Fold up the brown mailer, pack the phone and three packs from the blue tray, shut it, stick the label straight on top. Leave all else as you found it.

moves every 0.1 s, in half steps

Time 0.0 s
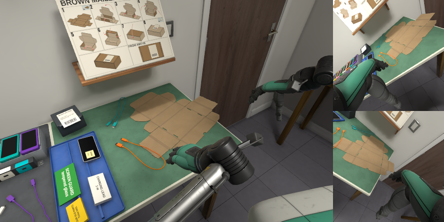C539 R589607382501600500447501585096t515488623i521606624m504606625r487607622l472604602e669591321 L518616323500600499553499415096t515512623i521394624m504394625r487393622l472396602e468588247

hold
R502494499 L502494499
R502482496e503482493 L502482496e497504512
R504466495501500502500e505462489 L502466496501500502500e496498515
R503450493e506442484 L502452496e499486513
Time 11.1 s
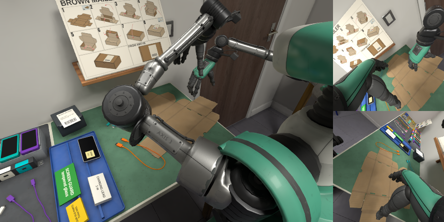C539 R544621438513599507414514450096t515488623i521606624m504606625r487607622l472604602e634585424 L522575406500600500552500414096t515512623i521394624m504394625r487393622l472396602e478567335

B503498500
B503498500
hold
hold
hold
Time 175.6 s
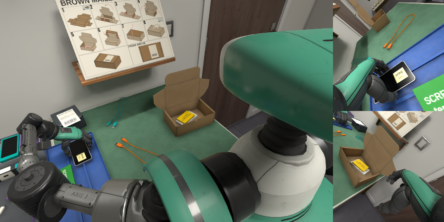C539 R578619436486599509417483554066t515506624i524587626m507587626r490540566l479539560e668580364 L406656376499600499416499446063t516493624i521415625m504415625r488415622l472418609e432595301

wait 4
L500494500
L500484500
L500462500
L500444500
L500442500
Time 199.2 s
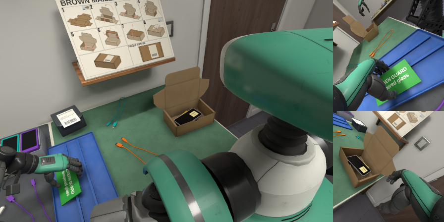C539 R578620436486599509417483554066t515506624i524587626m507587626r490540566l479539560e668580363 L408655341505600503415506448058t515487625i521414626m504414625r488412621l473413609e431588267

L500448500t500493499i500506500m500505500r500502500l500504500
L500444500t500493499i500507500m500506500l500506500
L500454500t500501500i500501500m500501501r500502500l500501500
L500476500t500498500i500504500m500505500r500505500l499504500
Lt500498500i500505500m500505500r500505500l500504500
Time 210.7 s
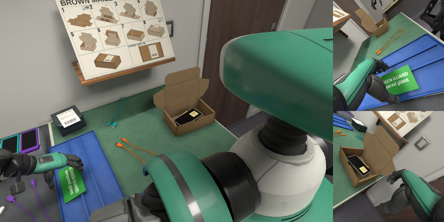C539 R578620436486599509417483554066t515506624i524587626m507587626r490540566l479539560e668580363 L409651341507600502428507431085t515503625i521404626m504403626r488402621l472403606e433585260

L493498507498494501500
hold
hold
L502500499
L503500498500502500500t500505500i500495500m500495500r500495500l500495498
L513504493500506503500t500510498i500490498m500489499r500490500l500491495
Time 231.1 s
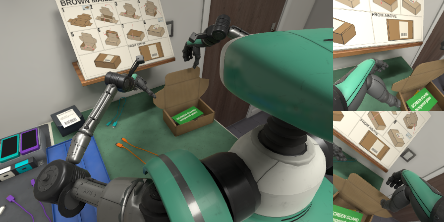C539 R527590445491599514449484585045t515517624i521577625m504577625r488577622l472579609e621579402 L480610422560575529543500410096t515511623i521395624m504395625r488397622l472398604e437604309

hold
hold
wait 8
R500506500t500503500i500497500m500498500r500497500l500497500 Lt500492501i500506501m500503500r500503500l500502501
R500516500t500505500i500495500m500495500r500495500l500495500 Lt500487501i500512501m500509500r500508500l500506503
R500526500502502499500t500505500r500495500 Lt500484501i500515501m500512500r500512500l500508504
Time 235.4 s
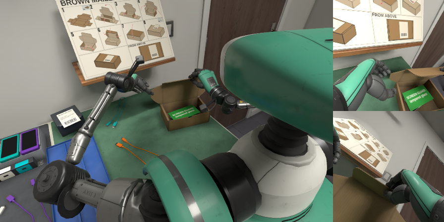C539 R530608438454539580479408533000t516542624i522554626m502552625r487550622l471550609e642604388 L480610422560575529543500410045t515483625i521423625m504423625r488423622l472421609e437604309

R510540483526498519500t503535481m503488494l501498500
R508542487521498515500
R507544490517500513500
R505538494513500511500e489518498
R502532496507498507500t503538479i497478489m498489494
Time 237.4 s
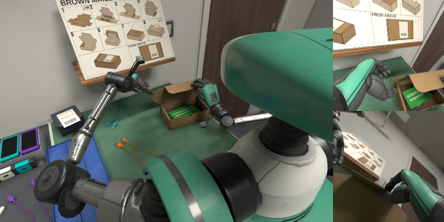C539 R532615434450516585490401513000t516540624i521552626m508553625r488551622l473549609e641611386 L480610422560575529543500410045t515483625i521423625m504423625r488423622l472421609e437604309

R493508515490504497500t499499500i500501500m499501500r499501500l500501500
R491504519489504495500t500499500i499501500m500501500r500501500l499502500
R491498519489504495500t500499499i500502499m500501499r501501499l500503500
R491496519488504494500t500498499i500506500m500502499r500502499l500503500
R490494517488506494500t500493499i500510498m500509499r500510499l500512500
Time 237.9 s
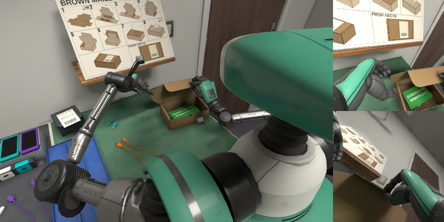C539 R530615438453524585488403521004t515536624i521555627m507556625r487555622l472552609e639611387 L480610422560575529543500410045t515483625i521423625m504423625r488423622l472421609e437604309

R491494519488506494500t500488500i500517498m499515500r501513500l500516500
R491490519487504495500t500485500i500518494m498520499r500514500l500518500
R491488519484504492500t500486500i499526494m497521498r500514499l500514501
R492480516480504490500i499519496m497513499r501510499l501510500
R493474515473504487500i500504502m499501501r501509499l500508500
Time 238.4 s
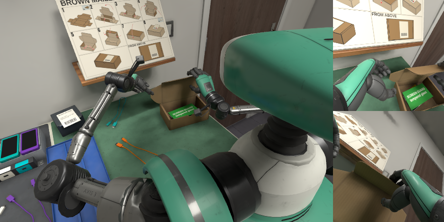C539 R528612442459538583483407533050t515519624i520585621m504582623r487575621l472575610e638609389 L480610423560575529543500410045t515483625i521423625m504423625r488423622l472421609e437604309

R498466511467502485500i501492504m500495502r501503500l501505499
R503460508462502481500
R515456504462500481500r500498500e509446513
R531458502466500483500
R549462507466496490500
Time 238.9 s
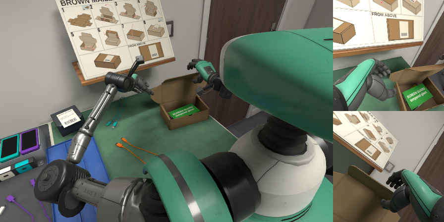C539 R531604444468566568471425559046t515517624i521577625m504577625r488578621l473580609e639599392 L480610423560575529543500410045t515483625i521423625m504423625r488423622l472421609e437604309

R564472513458494500500
R570482521454490511500
R566496527451488521500
R561508530451486525500
R558512532451488528500
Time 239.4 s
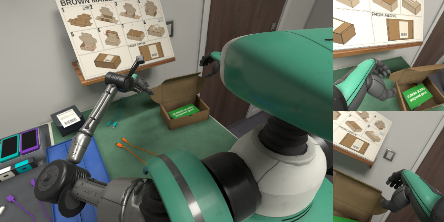C539 R546601448455582535470449581045t515517624i521577625m504577625r488577621l473580609e654588382 L480610422560575529543500410045t515483625i521423625m504423625r488423622l472421609e437604309

R557514535451488528500
R553516536450488526500
R542526538448488520500
R528536542447488511500
R512542538450488506500
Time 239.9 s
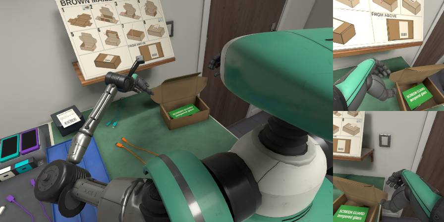C539 R558607456438578494469482593045t515517624i521577625m504577625r488577621l473580609e657587380 L480610422560575529543500410045t515483625i521423625m504423625r488423622l472421609e437604309

R502536530461490504500
R500524517476494500500
R500510507489496498500
hold
hold
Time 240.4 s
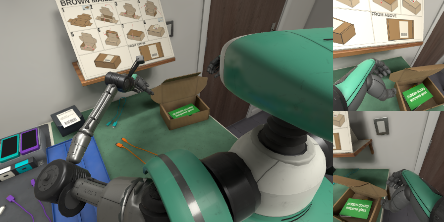C539 R558612460438575475464501593045t515517624i521577625m504577625r488577621l473580609e651590385 L480610423560575529543500410045t515483625i521423625m504423625r488423622l472421609e437604309

hold
R497502502 L500502507500494500500
R492504506 L500506517500484500500
R485506511e488496511 L504510529500474500500
R484508512501502502500e488498511 L504512536500468500500
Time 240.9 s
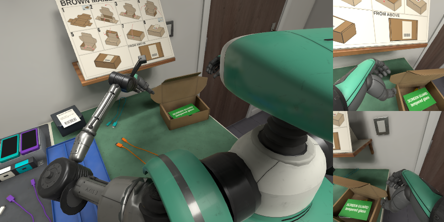C539 R557613461438575475464501593045t515517624i521577625m504577625r488577621l473580609e650590386 L480611426557575535552500415045t515483625i521423625m504423625r488423622l472421609e439604312

R484506512 L503512532500470500500
R490506510 L500508524502478499500
L501504512502488499500
hold
hold
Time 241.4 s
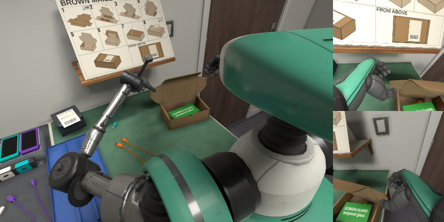C539 R555614463438575476465500594045t515517624i521577625m504577625r488577621l473580609e648590388 L480613432551574544565500424045t515483625i521423625m504423625r488423622l472421609e441606316

hold
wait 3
L500498497
hold
hold
hold
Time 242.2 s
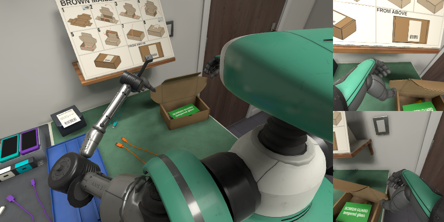C539 R555614463438575476465500594045t515517624i521577625m504577625r488577621l473580609e648590388 L480613431551574544565500424045t515483625i521423625m504423625r488423622l472421609e441606316

R493506497t500504500i500496500m500495500r500495500l500494500 L504504502500502500500t500494500i500504500m500505500r500505500l500506500
R488512497 L509512509500506500500
R480522492t500504500i500496500m500495500l500494500 L515522514500512500500i500504500m500505500r500505500l500506500
R477526492t500503500i500496500m500495500r500495500l500495500 L517528517500516500500t500495500i500504500m500505500r500505500l500505500
R475532489t500503500i500496500m500495500l500495500 L518530519500516500500t500496500i500504500m500505500r500505500l500505500
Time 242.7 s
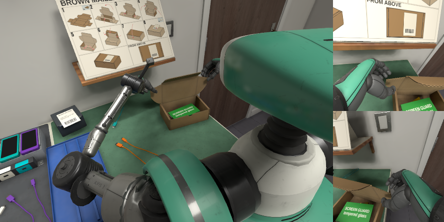C539 R550619462438575476465500594034t515521624i521572625m504570625r488571621l473572609e647592388 L484618434555574539558500419031t515476625i520429625m504430625r488430622l472429609e442607318

R476530490t500503500i500496500m500495500r500496500l500495500 L518528519500516500500t500496500m500505500r500505500l500505500
R481524491t500504500i500496500m500495500r500496500l500495500 L516524516500512500500t500495500i501504500m500505500r500505500l500505500e508500511
R485516493i500496500m500495500r500496500l500495500 L513518511500510500500t500495499m500505500r500505500l500505500
R492508496t500504500i500496500m500495500r500496500l500496500 Lt500495500i500504501m500505500r500505500l500505500
Rt500504500i500496500m500495500r500496500l500496500 Lt500496500i500504500m500505500r500505500l500505500
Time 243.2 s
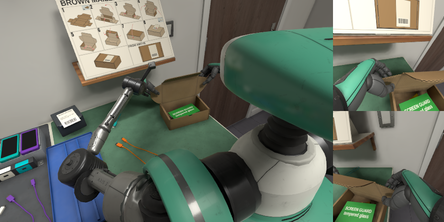C539 R547623460438575476465500594023t515526624i521565625m504562625r488565621l473564609e646593389 L487622437558574534551500414018t515469624i521434626m504438625r488437622l472437609e444608320

Rt500504500i500496500m500495500r500496500l500496500 L500500500t500497500i500504500m500505500r500505500l500505500
Rt500504500i500496500m500495500r500496500l500496500 Lt500496500i500506500m500505500r500505500l500505500
Rt500504500i500496500m500494500r500496500l500496500 Lt500495500m500505500r500505500l501505500
Rt500504500i500496500m500494500r500496500l500496500 Li500505500m500505500r500506500l501505500
Rt500504500i500496500m500494499r500495500l500496500 Lt500495500i500506500m500505500r500500499l500505500
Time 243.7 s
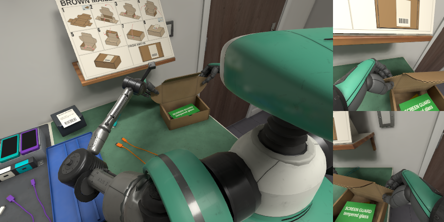C539 R547623460438575476465500594010t515532624i521559625m504554626r488558621l473558609e646593389 L487622437558574534551500414005t515464625i521441626m504445625r488444622l473445609e445608320

Rt500504500i500496500m500499499r500495500l500496500 Lt499500500i500506500m500505500
R499500496499508498500t500504500i500496500r500495500l500496500 L502500496500494500500i500506500m500501500l500502500
R500500493499516498500t499504500i500496500m500502500r500495500l500497500 L503500490500486500500t500496499i500502499m500501499l500503500
R499500488500524500500t499504500i500496500l500498500 L505500487500476500500t501491497i500502498m500502498
R498500484500532500500t499500500i500495500r500501500 L506500481500470500500t501487496i499503498m500504498
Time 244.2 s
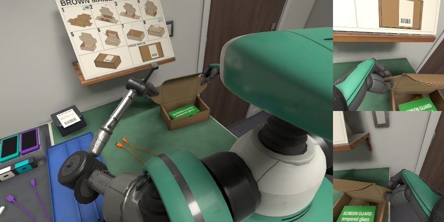C539 R547624459436575484477501597003t515536625i521553625m504554625r487553622l472553609e647592388 L487622435553574541561500421001t515462624i521448624m504445626r488442621l472449609e444609319

R498500480500536500500t500503499i500499500m500499500r500498499l500498500 L506500478500466500500t501487496i499504499m500505498r500501500
R495500479500536500500t501507497i499499498m500498499 L506500478500466500500
R492500479498534501500t501512496i499497498m500497499r500497499 L508500477499464498500t502489497i500503499
R492502479498534501500 L510502476497464500500m501507497r500503499
R491500477498534501500t502510497r501496498 L510502476498464501500e511506515
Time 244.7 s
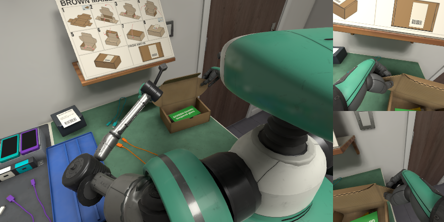C539 R546624455434575504507500600000t514538624i521552624m504554625r487555622l472552609e650592386 L488622430538574555582500443000t515461624i521448625m504445626r487441622l472450609e446612319

R488500477500536500500 L511502477500464500500e513504518
R484500474500536500500 L511502477500464500500
R481500474500534500500r501496499 L512500479499464498500
R481500474498534501500i500496498m501496498r501497499l500499500 L515500479499464498500
R480500472498534501500e461510525 L520500483499466498500t502491497i500505498
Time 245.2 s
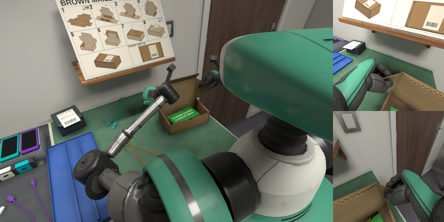C539 R543623450438575524536500593000t514539623i521553625m504554625r488554622l472551609e645595389 L489622424519574564596500471000t515460624i521447625m504445626r487442621l472450609e450614324

R477500472498532501500 L524500485500470500500
R472498471500528500500 L526500491498474501500
R470500475500522500500i499493498 L523500498497480500500
R469498478500516500500 L522498504499486498500
R474500484498510501500t500507498i500493498m500497499 L520498503500490500500t499492497m500502499
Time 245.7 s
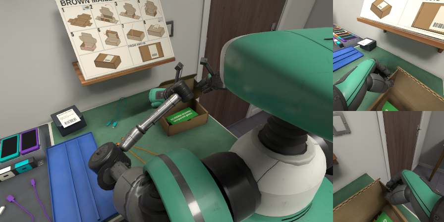C539 R538623445445574538555499583000t516540623i520557626m504553624r488552621l472551609e635598395 L492622423506574567600500491000t517460624i521443626m504448625r487444621l472450609e458615331

R476500488498506501500 L518498504500494500500
R484500492
hold
hold
Rt497505498i499488496m500498499 Lt497494497
R495500496497494500500t499503499i500494498m500499499 L506500501499508498500t499497499i500506498m500502499
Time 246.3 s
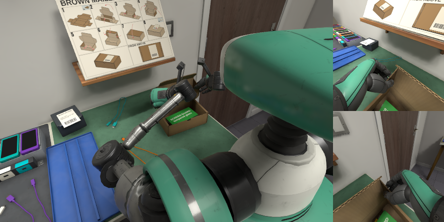C539 R536623444446574539558499582001t517541623i521559627m504554625r488552621l472551609e631599396 L493622423503574567600500495000t517459624i521441626m504447626r487444621l472450609e460615333

R500500500497488500500t501500500i501500500m500499500 L496500501499516498500t500500501i500501500m500500501
R507500503500482500500t500499500i501501500m500501500r500501500l500501500 L486500498500522500500t500501500i500499500m500499500r500499500l500499500
R513502508500478500500t500498500i500501500m500502500r500502500l500502500 L480500497500526500500t500501500i500498500m500498500r500498500l500498500e459494463
R515502514499476498500t499497500i499501500m500502500r500503500l500503500 L478500496500526500500t500502499i500498499m500498499r500497500l500497500
R514500517497474500500t500497500i499503500m500503500r500504500l500504500 L477500499499526498500t500503500i500497500m500497500r500496500l500496500
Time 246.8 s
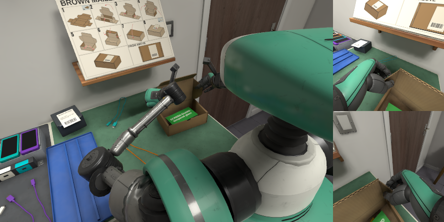C539 R539623446441575530544500590006t517538624i521561627m504557626r488554621l472553609e638597393 L489622422516574565597500476004t518461624i521439626m504444626r487441621l472447609e453614327

R513500518500476500500t499491501i500507499m500510500r500509500l499511500 L481500501499526498500t499509500i500493499m500490499r500491500l499489500
R511500515500478500500t499485500i500510498m500512499r500514500l500519500 L482500503500524500500t498515501i500489500m500482500r500486501l500482500
R510496510500484500500t499481501i500513499m500518500r500518501l499520501 L486496498500516500500t498518500i500486499m500483499r500488501l500483501
R513486501t499480500i500515499m500518500r500519501l500518501 L489486491500508500500t499519500i500484500m500484500r500486501l500481500
R521476495500498500500t499482500i500516500m500517500r500514501l500516500 L492476481t499519500i500484500m500485500r500485501l499480500
